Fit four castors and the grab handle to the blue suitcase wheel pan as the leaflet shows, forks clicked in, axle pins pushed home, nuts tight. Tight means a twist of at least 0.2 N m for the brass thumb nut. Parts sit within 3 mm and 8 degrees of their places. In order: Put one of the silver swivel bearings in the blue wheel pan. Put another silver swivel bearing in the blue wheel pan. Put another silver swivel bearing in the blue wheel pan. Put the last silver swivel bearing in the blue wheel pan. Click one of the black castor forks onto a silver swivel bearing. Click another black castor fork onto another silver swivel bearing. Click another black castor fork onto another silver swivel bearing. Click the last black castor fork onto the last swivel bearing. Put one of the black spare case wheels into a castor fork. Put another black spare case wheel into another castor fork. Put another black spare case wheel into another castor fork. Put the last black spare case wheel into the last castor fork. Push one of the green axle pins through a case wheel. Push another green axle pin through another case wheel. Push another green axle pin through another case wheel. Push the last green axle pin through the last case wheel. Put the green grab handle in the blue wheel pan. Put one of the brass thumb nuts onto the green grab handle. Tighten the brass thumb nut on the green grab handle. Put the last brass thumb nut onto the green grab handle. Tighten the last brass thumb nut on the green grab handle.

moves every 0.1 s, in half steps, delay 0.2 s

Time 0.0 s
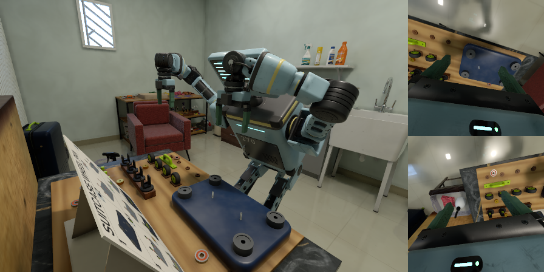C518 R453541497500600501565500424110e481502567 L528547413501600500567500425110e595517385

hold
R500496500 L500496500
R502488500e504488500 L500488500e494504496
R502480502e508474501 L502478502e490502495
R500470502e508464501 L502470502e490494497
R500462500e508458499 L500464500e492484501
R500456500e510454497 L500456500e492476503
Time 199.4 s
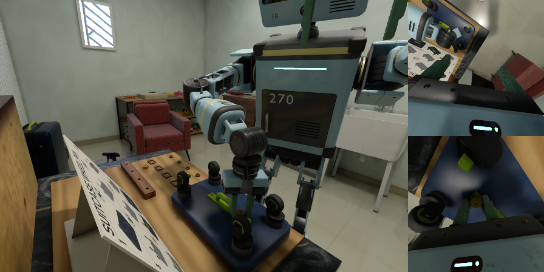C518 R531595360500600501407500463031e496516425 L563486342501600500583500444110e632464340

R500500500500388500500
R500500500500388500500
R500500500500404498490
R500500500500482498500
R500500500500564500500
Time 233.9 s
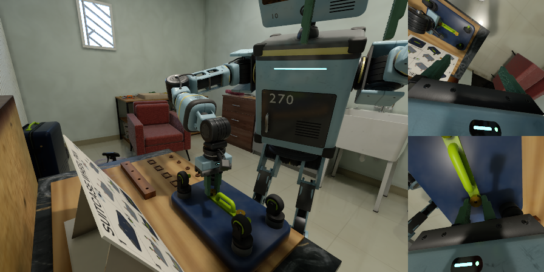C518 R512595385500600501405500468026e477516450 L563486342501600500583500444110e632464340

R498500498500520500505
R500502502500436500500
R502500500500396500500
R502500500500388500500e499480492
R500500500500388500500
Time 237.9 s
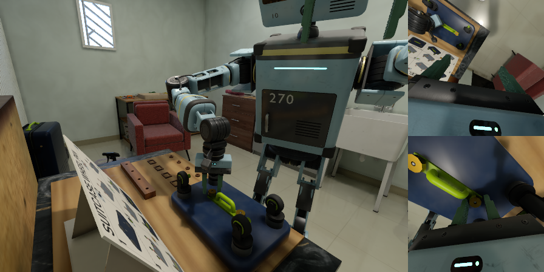C518 R512595385499600501400499493031e477517450 L563486342501600500583500444110e632464340

R500500500500388498500
R500500500500388500500e499482492
R502500502500388500500
R502498500500388500500
R500500500500402500490
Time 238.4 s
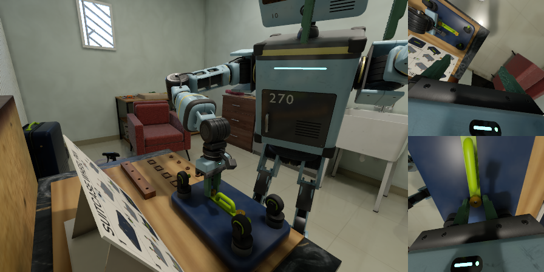C518 R512595385500600500446500416031e476513449 L563486342501600500583500444110e632464340

R500500498500482500500
R500500500500566500500
R500500500500604500500e500508502
R500500500500610500493
R500500500500612500504
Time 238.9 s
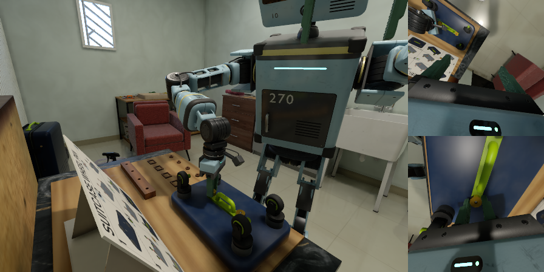C518 R512595385500600501442500418026e476513449 L563486342501600500583500444110e632464340

R498500500500612500500
R498500500500610500500
R498500500500596500510e500508502
R498500500500520500505
R500502500500436500500
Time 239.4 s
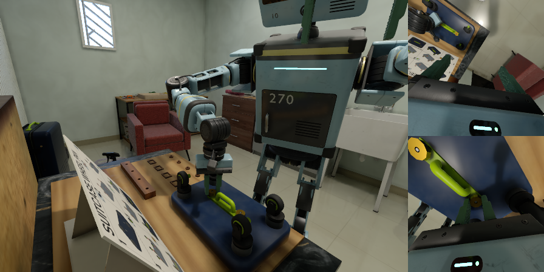C518 R512595385500600500400500506036e477517450 L563486342501600500583500444110e632464340

R502500500500396500500
R502500500500388500500
R500500500500388500500
R500500500500388500500e501482492
R500500498500388500500
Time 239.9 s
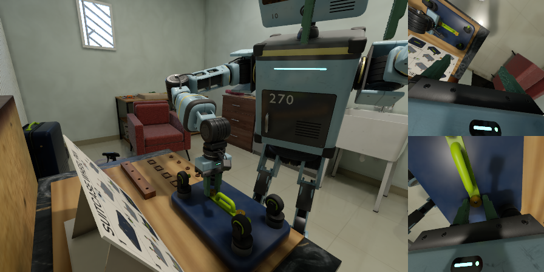C518 R512595385499600500438500422031e476515449 L563486342501600500583500444110e632464340

R500500500500396500500
R502502502502436500500
R500498500500476500500
hold
R500500500
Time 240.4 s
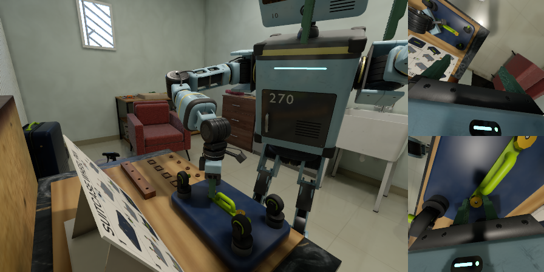C518 R512595385499600501494501400031e477512448 L563486342501600500583500444110e632464340

R500500500500510500490
R500500500500548500500
R500500500500588500500
R500500500500608500500e500508502
R500500500500610500495
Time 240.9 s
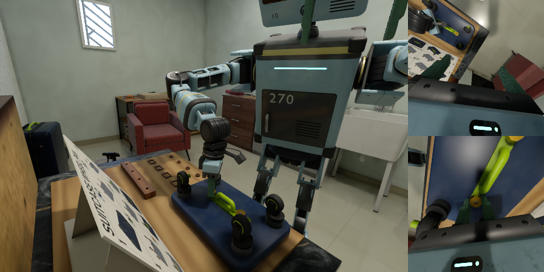C518 R512595385499600500452500412024e476513448 L563486342501600500583500444110e632464340

R500500500500612500500
R500500500500612500500
R498500500500612500500
R498500498500596500510e500508502
R498500498500518500507
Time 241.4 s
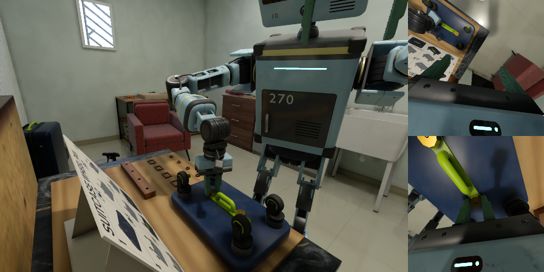C518 R512595385500600501400500497025e477517450 L563486342501600500583500444110e632464340

R500502500500436500500
R502500500500396500500
R502500500500388500500
R500500500500388500500
R500500500500388500500e499482492
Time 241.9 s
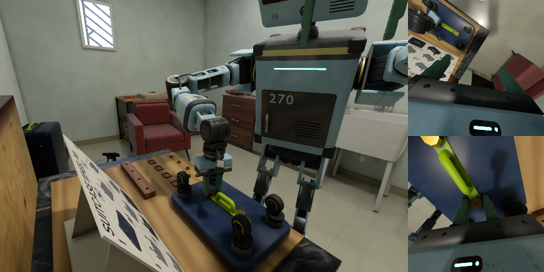C518 R512595385499600500417500445031e476515449 L563486342501600500583500444110e632464340

R500500500500390500500
R500500500502404500490
R500500500502482500500
R500500500500566500500
R500500500500604500500
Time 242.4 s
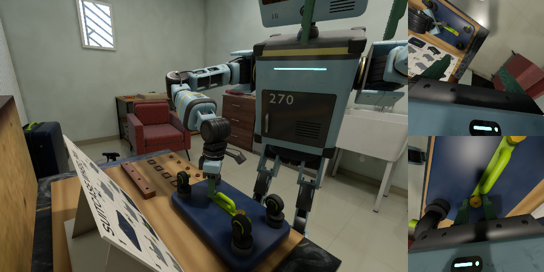C518 R512595385499600501470501405026e476512448 L563486342501600500583500444110e632464340

R500500500500610500500e500508504
R500500500498612500494
R500500500498612500500
R500500498500612500500
R498500498500596500510
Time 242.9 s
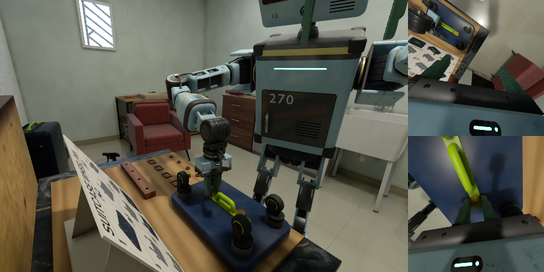C518 R512595385500600500405500467025e476516449 L563486342501600500583500444110e632464340

R498500498500518500506
R500500500500436500500e500486494
R502500500500396500500
R500500500500388500500
R500502502500388500500
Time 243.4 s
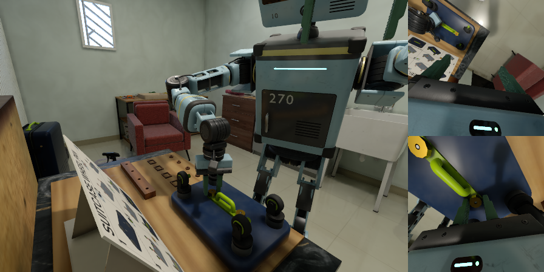C518 R512595385499600501411500454031e477515449 L563486342501600500583500444110e632464340

R500500500500388500500
R500498500500390500500e499482492
R502500500500404498490
R500500500500482500500
R500500500500566500500
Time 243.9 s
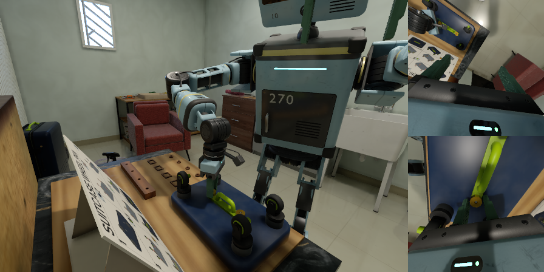C518 R512595385499600500481500402026e476512448 L563486342501600500583500444110e632464340

R500500500500604500500
R500500500500610500493
R500500500500612500504e500508504
R500500500500612500500
R500500500500612500500
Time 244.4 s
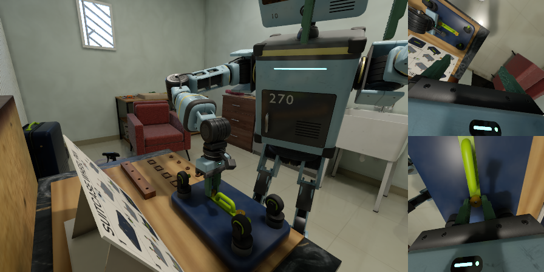C518 R512595385500600501414500449026e476515449 L563486342501600500583500444110e632464340

R498500500500596500510
R498500500500518500505
R500502500500434500500
R502502498500396500500e499482490
R502500500500390500500
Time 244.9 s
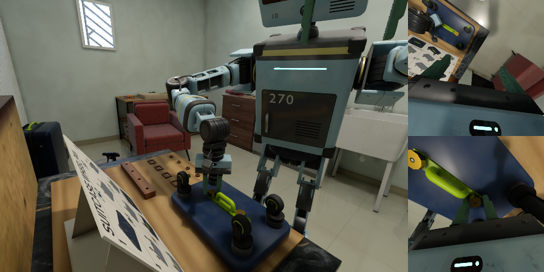C518 R512595385500600501404500473031e477517450 L563486342501600500583500444110e632464340

R500498500500390500500
R500500500500388500500
R500502500500388500500
R500500500500396500500
R500498500500436500500
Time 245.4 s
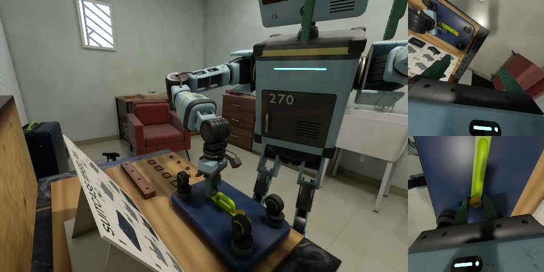C518 R512595385499600500465500406031e476513448 L563486342501600500583500444110e632464340

R500500500500476500500
hold
hold
R500500500500548500490e502498498
R500500500500594500500
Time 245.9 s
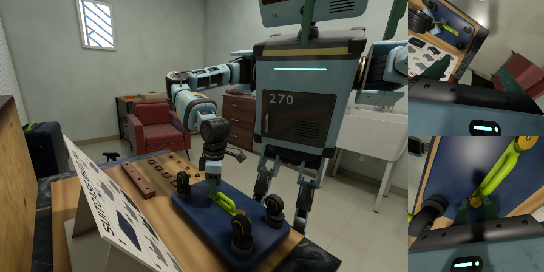C518 R512595385499600500494500400031e476512448 L563486342501600500583500444110e632464340

R500500500500610500500
R500500500500612500500
R500500500500612500500
R500500498500612500495e500510504
R500500498500612500500
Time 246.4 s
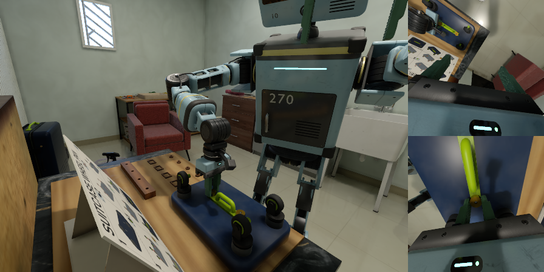C518 R512595385499600501409500458024e477515449 L563486342501600500583500444110e632464340

R500500498500596500510
R498500498500518500507
R498500500500436500500
R502500502500396500500
R502500500500388500500e499480492
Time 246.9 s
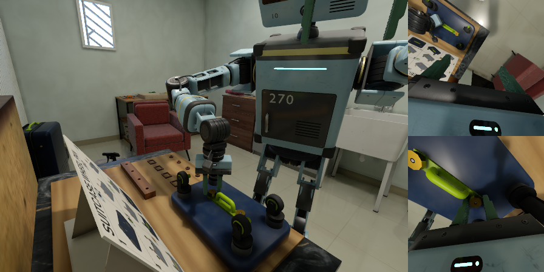C518 R512595385500600501401500483031e477517450 L563486342501600500583500444110e632464340

R500500500500388500500
R500500500500388500500
R502500500500388498500
R500498500500404498490
R498500500500482500500
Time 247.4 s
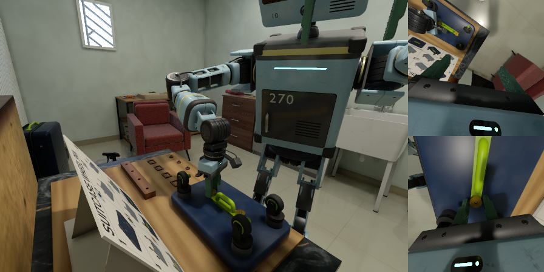C518 R512595385500600500465500406031e477513448 L563486342501600500583500444110e632464340

R500500500500564500500e500502500
R500500500500604500500
R500500500500612500500
R500500500500612500494
R500500500500612500500
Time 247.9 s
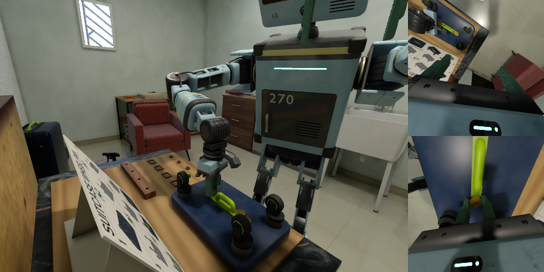C518 R512595385500600500420500440025e476514449 L563486342501600500583500444110e632464340

R500500500500612500500e502510502
R498500500500596500510
R498500498500518500506
R500500498500436500500
R502502500500396500500
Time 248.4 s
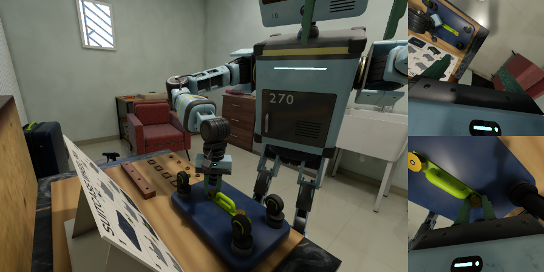C518 R512595385500600500400500500035e477517450 L563486342501600500583500444110e632464340

R500500500500388500500
R500500500500390500500
R502500500500388500500e499482490
R502500500500388500500
R500500500500404500490
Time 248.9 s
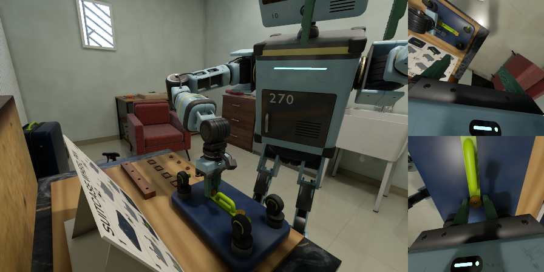C518 R512595385499600500456500410031e476513448 L563486342501600500583500444110e632464340

R500500500500482500500
R500500502502564500500
R500500500500604500500
R500500500500612500500e500508504
R500500500500612500493
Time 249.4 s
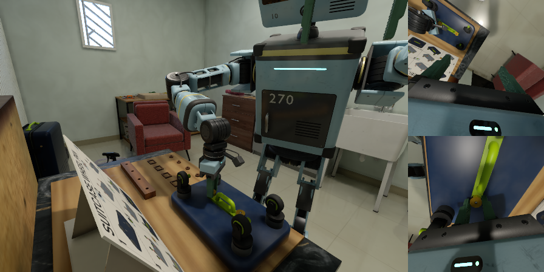C518 R512595385499600501443500418026e476514448 L563486342501600500583500444110e632464340

R500500500500612500504
R500500500500612500500
R500500500500596500510
R500500500500518500505
R500500500500434500500e500486494
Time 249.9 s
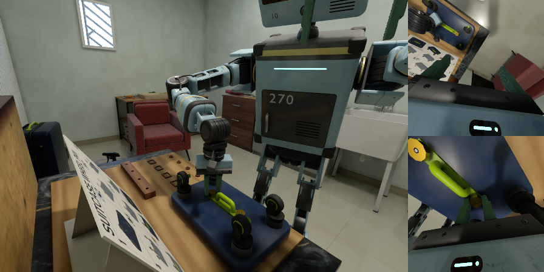C518 R512595385500600500400500505036e477517450 L563486342501600500583500444110e632464340

R500500500500396500500
R500500500500390500500
R500502502500390500500
R500498498500388500500
R500500500500388500500e499482492
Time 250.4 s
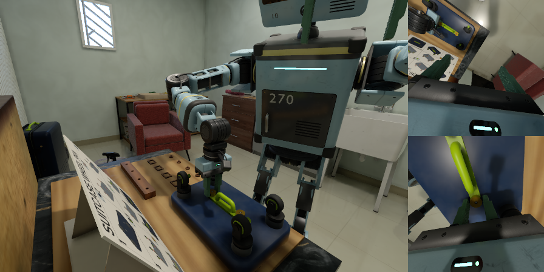C518 R512595385499600500430500429031e477514449 L563486342501600500583500444110e632464340

R500500500500396500500
R500500500500436500500
R500500500502476500500
R500500500
hold
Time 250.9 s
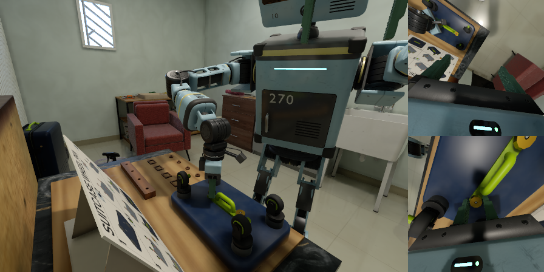C518 R512595385499600501494501400031e477511447 L563486342501600500583500444110e632464340

R500500500500510500486
R500500500500548500500
R500502500500588500500
R500502500498608500500
R500502500498610500500
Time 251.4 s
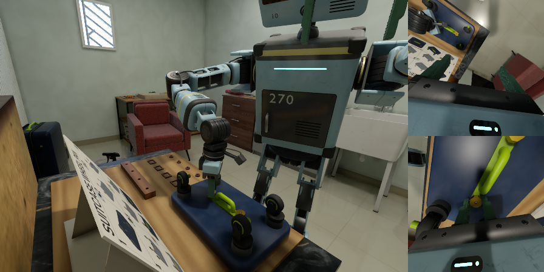C518 R512595385500600501451501413026e477513448 L563486342501600500583500444110e632464340

R500502500500610500500e500510504
R500502500500612500500
R500502500500612500500
R500502500500596500510
R500502500500520500505
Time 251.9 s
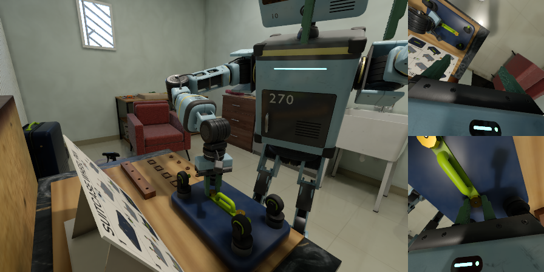C518 R512595385500600500400500497027e477516450 L563486342501600500583500444110e632464340

R500500500500436500500
R500498500500396500500e499480492
R500498500500388500500
R500498500500388500500
R500500500500388500500
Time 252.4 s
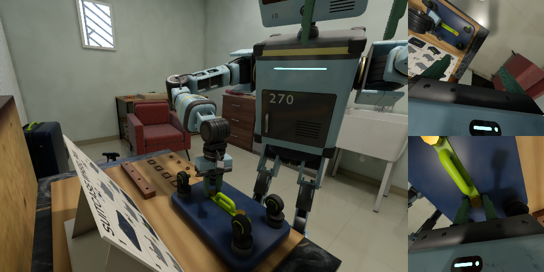C518 R512595385499600500417500445031e477514449 L563486342500600500583500444110e632464340

R500500500500388500500
R500500500500404500486e499484492
R500502500500482500500
R500502500500566500500
R500502500500604500500
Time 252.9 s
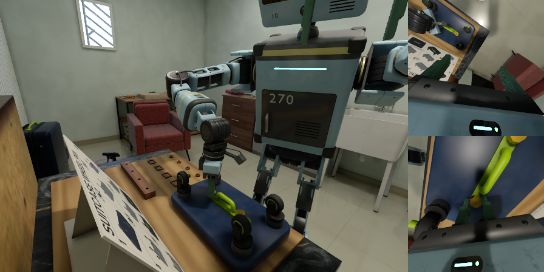C518 R512595385499600500478500403024e476512448 L563486342501600500583500444110e632464340

R500502500500610500500
R500502500500612500490
R500502500500612500500e500512504
R500502500500612500500
R500502500500596500510
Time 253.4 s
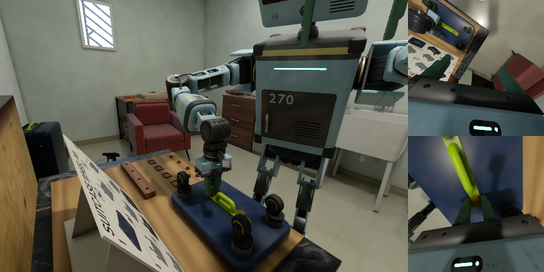C518 R512595385499600501405500467024e477516449 L563486342501600500583500444110e632464340

R500502500500520500507
R500500500500436500500
R500498500500396500500e500480494
R500498500500388500500
R500498500500388500500
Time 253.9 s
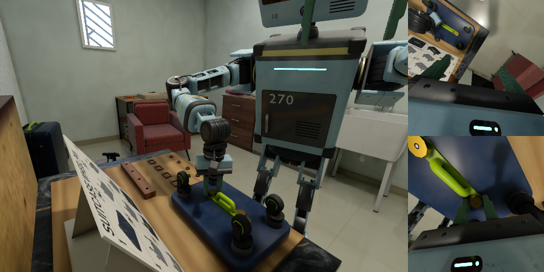C518 R512595385499600501407500463031e477515449 L563486342501600500583500444110e632464340

R500500500500390498500
R500500498500390500500
R500500500500404500486
R500500500500480500500e500492496
R500502500500564500500
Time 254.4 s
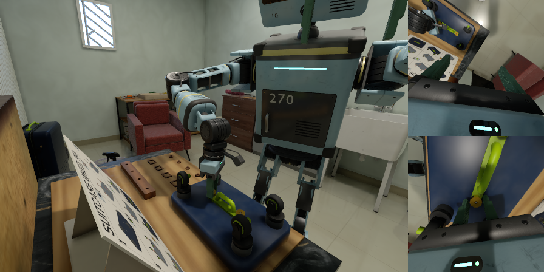C518 R512595385499600500481500402026e477512448 L563486342501600500583500444110e632464340

R500502500500604500500
R500502500500612500500
R500502500500612500500
R500502500500614500500e500512504
R498502500500612500500
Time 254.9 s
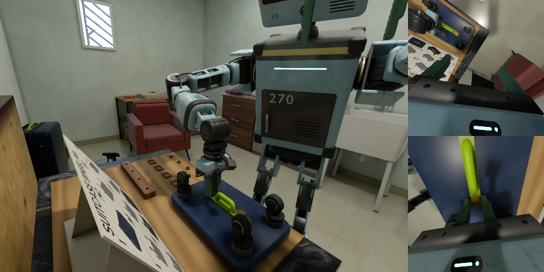C518 R512595385500600500415500448025e477515449 L563486342501600500583500444110e632464340

R498502500500596500510
R498502500500518500506
R500500500500436500500
R502498500500396500500
R502498500500388500500e499480492
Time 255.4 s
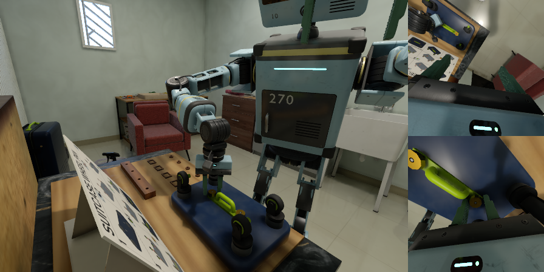C518 R512595385500600500404500473031e477517450 L563486342501600500583500444110e632464340

R500500500500390500500
R500498498500388500500
R500500500502388500500
R500500500500396500500
R500500500500436498500
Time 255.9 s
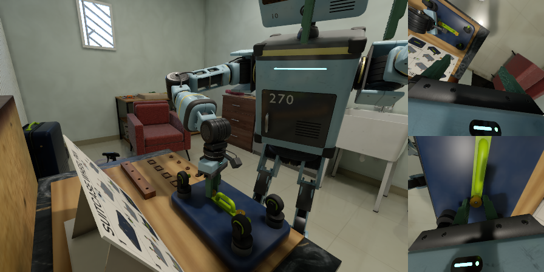C518 R512595385499600501465500406031e477513448 L563486342501600500583500444110e632464340

R500500500500478500500
hold
R500500500500500500500
R500500500
R500500500500508500486
R500502500500546500500e500500500
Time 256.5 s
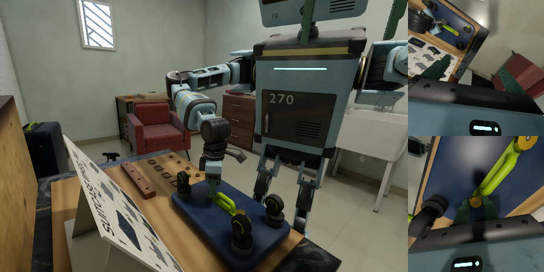C518 R512595385499600500494500400031e476512448 L563486342501600500583500444110e632464340

R500502500500588500500
R500502500500608500500
R500504500500612500500
R500504500500612500500
R500504500500612500500e500510504
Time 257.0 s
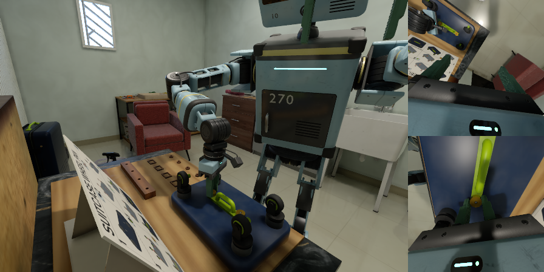C518 R512595385499600501434500425025e477514449 L563486342501600500583500444110e632464340

R500504500500612500500
R500502500500596500510
R498502500500518500506
R498500500500442500500
R500498500500428500500
